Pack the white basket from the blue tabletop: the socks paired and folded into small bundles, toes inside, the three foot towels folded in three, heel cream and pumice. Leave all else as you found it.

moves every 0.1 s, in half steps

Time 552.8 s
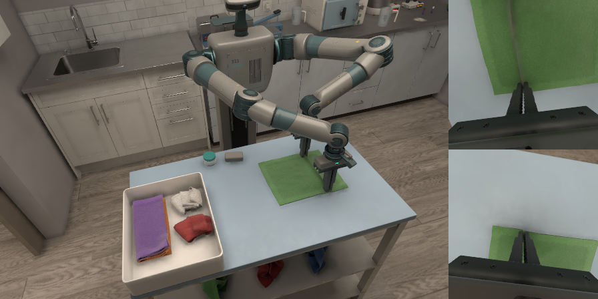C541 R590728444502600495403500474005e512646483 L576728496500600500403500474005e644624531

hold
R497504503
L498504501
R496506501500500500490
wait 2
L499506503
hold
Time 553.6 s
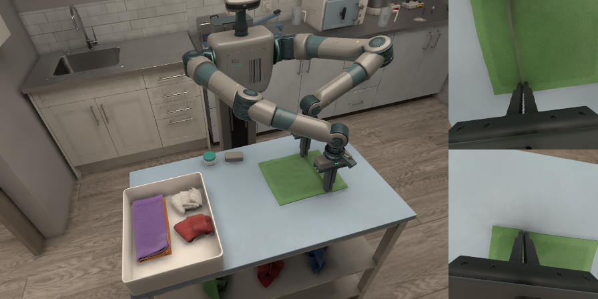C541 R590728444502600495403500474004e512646484 L576728496500600500403499474005e644624531

hold
hold
L498504501
hold
hold
R496504501 L498506501
hold
R496506501
L499504503
hold
hold
hold
R496504501 L498506501
hold
hold
R496506501 L498504501
hold
hold
hold
hold
L498506501
hold
hold
hold
L499504503
hold
hold
hold
R496504501 L498506501
hold
hold
R496506501 L498504501
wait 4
L498506501
hold
hold
hold
L499504503
hold
hold
hold
R496504501 L498506501
hold
hold
R485478499 L485478499501500497500
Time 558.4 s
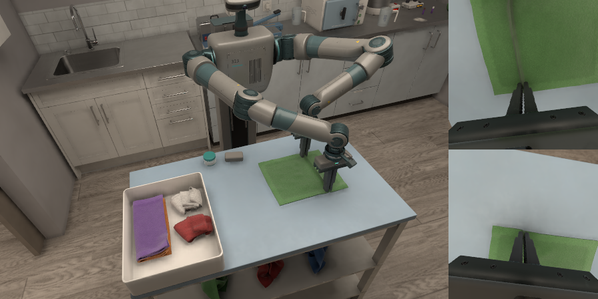C541 R590728444502600495403500474004e512646484 L576728496500600500404500474005e644624531

R473450496 L473450494
R460426492500498500500 L456426489
R451414491 L450414489
R446414491 L444414489e460450482
R441416488500500500500 L441418486e455450479
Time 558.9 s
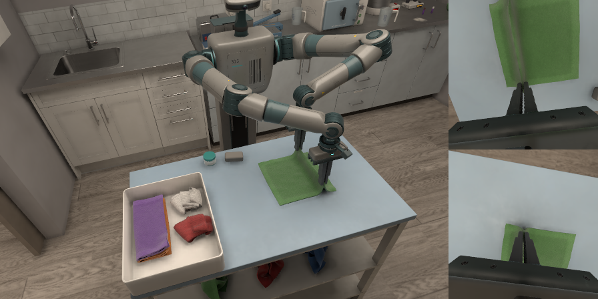C541 R581714442502600495404500473004e503637479 L567714494501600500403501474005e639616528

R435420484 L433422482e448452475
R427422482 L426424480e442458471
R422424482 L420424482e437460470
R418422481500500500500 L418424481e435460471
R418424481498500501500 L418424481e434464472
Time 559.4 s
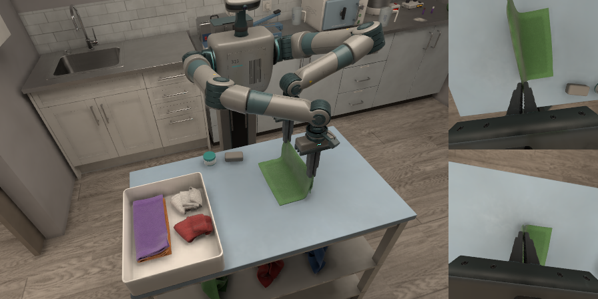C541 R567698438501600494404500473004e488626474 L552698489501600500404501474005e627606523

R420422480 L420424480e433462476
R424424481 L424424481e436464479
R429422484 L431424483e440464484
R437420481499500498500 L437422481e443466487
R442418479 L442420479e446468491
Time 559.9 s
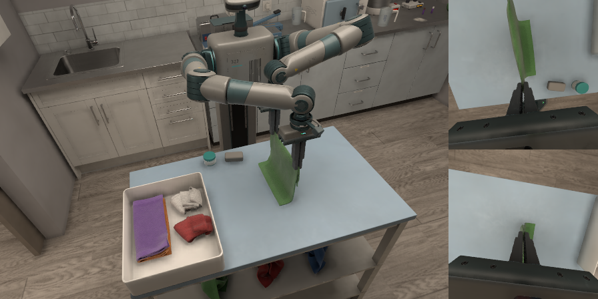C541 R552683433502600493404500473004e474616472 L538683485501600500404501474005e614598519

R449416473497500499500 L449416473e449470492
R454416469 L454416469e449472494
R463416466 L461418465e452476495
R469420464498500501500 L469422464e456480496
R477424463496500499500 L477426463e461482496
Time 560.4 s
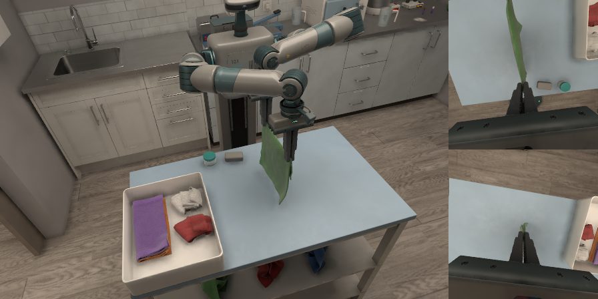C541 R543666426502600492404500473004e468609474 L529666478501600501403501474005e604591519

R482428466 L482428464e463484496
R488430464496502499500 L485432463e465486495
R490432463496502499500 L489434461e465488495
R495436460496500499500 L495436460e465490495
R496438457493500498500 L499438458e465494495
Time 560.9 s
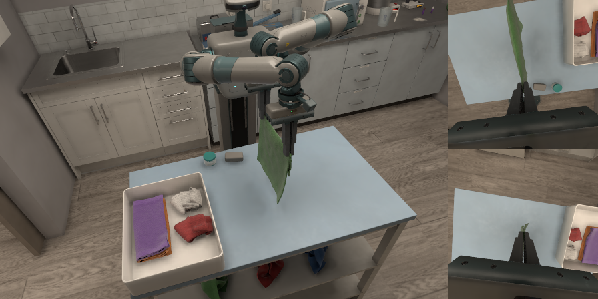C541 R541652418503599490404500474004e473603476 L527652469501600501403501474005e596587518

R502440455493500498500 L502442455e464496493
R505446458493500498500 L504448456
R505462471 L504462469
hold
hold
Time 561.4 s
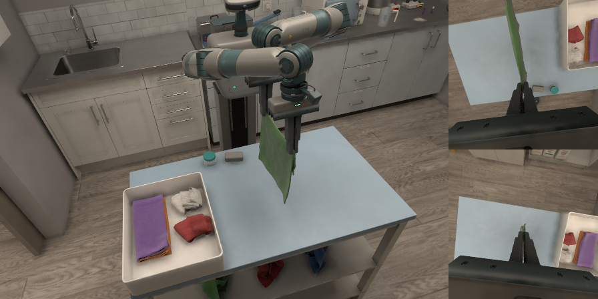C541 R542644411504599487404500473004e483601480 L527644462500600501403501474005e591586518

hold
hold
hold
hold
hold
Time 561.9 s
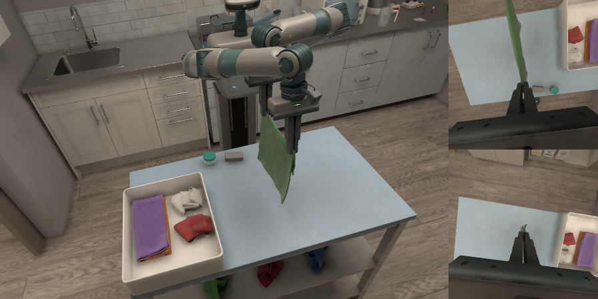C541 R542644411504599487404500473004e483601480 L527644462501600500403501474005e591586518

R502500506 L503498503
hold
hold
hold
hold
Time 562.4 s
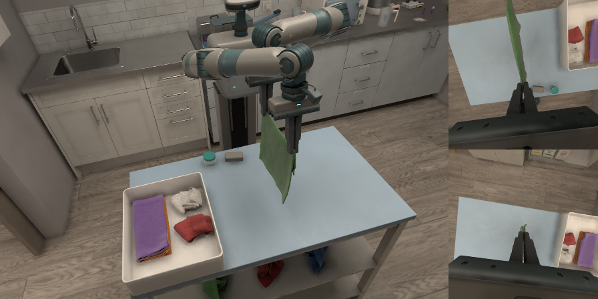C541 R542644411504599487404500473004e484601480 L527644462501600500403501474005e591586518

hold
hold
hold
hold
B500495500
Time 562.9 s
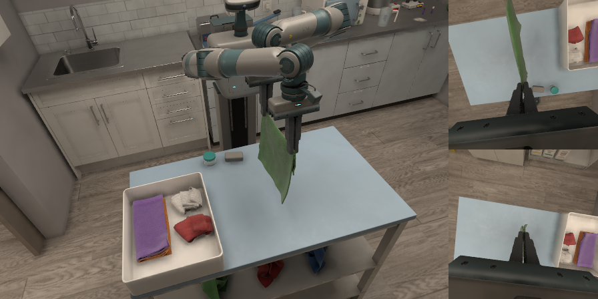C541 R542644411504599487404500473004e484601480 L527644462501600500403501474005e591586518

B500487500
L496500501 B500476500
B500467500
L489500499 B500457500
B501450500
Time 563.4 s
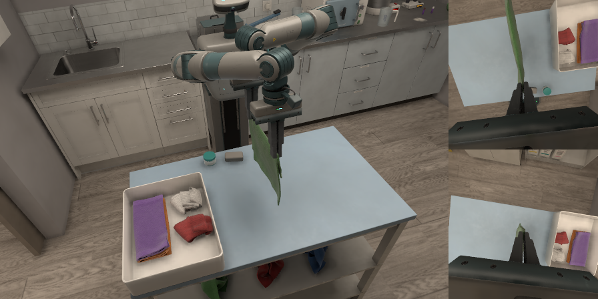C541 R527644407503599487404500473004e470601476 L512645458500600500403500474005e578586514

B501443500
B500438500
B500433500
B500431500
B501429500
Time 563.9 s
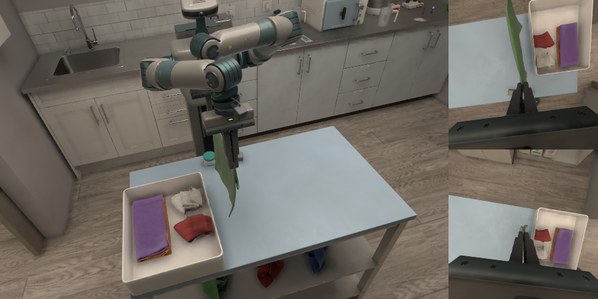C541 R494644398504599487404500473004e439601468 L480644449500600500403501474005e547586505

R497500503 B500428500
B500429500
B500432500
B501437499
B501442499
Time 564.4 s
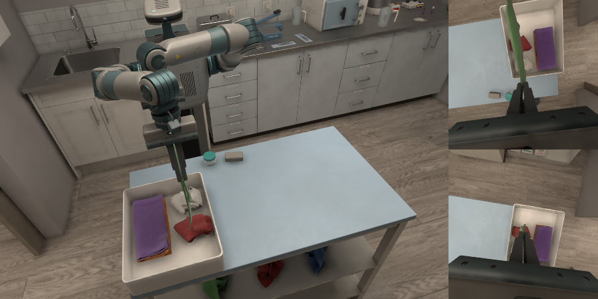C541 R459644388504599487404500473004e404601458 L445645439501600500403501474005e512586496

B500449500
B500456500
B500464500
B500473500
B500484500
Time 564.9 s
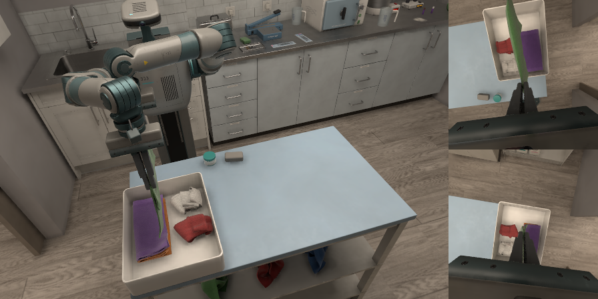C541 R440644383504599487404500473004e383601452 L426645434501600500403501474005e491586490

B500493500
hold
hold
hold
hold
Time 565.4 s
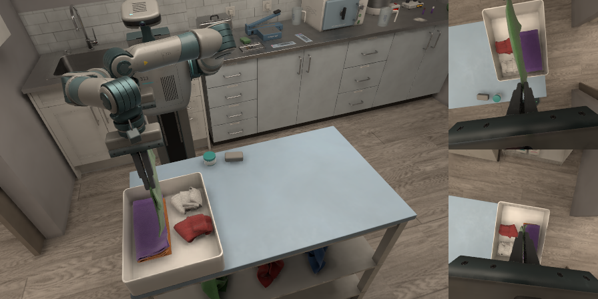C541 R441644383503599487404500473004e382601452 L426644434500600500403501474005e489586489

hold
hold
hold
hold
hold
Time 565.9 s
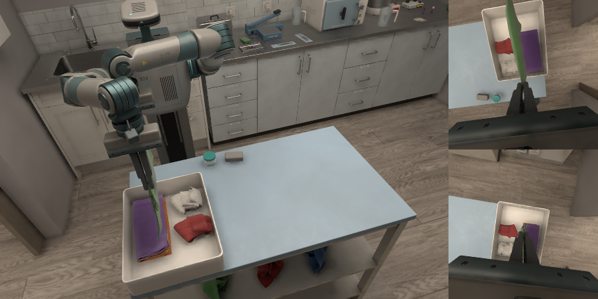C541 R440644383504599487404500473004e381601452 L426645434501600500403501474005e489586489

hold
hold
hold
hold
hold
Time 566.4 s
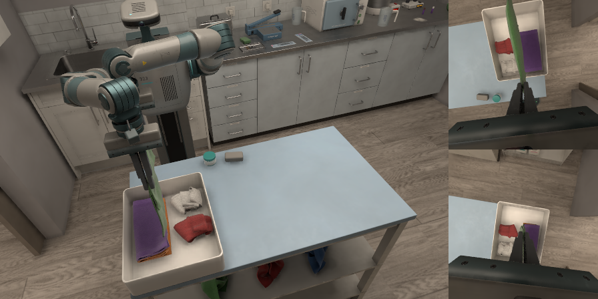C541 R440644383504599487404500473004e381601452 L426645434501600500403501474005e489586489

hold
hold
hold
hold
hold
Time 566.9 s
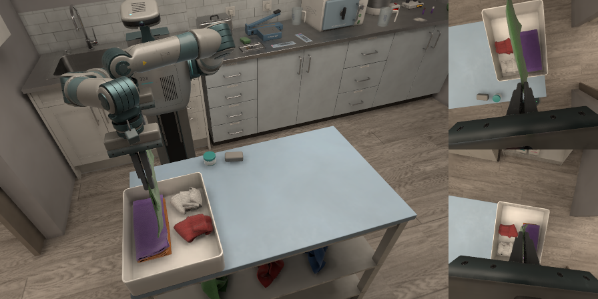C541 R440644383504599487404500473004e381601452 L426645434501600500403501474005e489586489

hold
hold
hold
hold
hold
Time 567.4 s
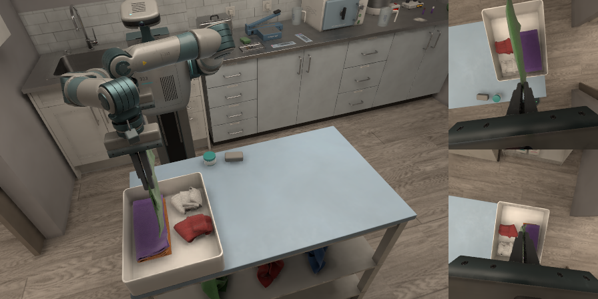C541 R440644383504599487404500473004e381601452 L426645434501600500403501474005e489586489

hold
hold
hold
hold
R493512504 L495510504
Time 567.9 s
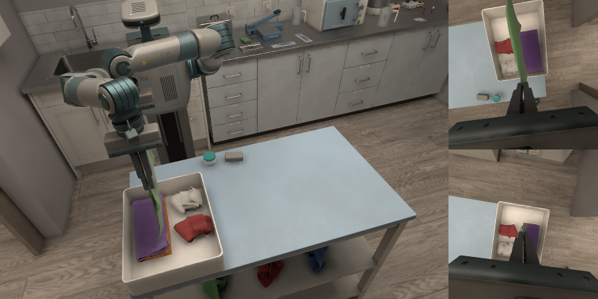C541 R440644383504599487404500473004e381601452 L426645434501600500403501474005e489586489

R489524504502500499500 L491522505
R485536505 L489534506
R484538503 L487538506
R486538503502500499500 L489536506
R489536504 L489534504499500503500
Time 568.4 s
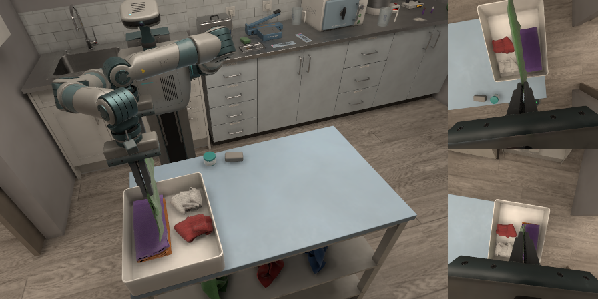C541 R437651382504599488404500473004e375604449 L423652434501600500403501474005e489589488

R491534503 L491534503
R492534503 L494534502
R492534503 L494532502500500500500
R492534503 L494532500
R492532501 L492532501e492514490
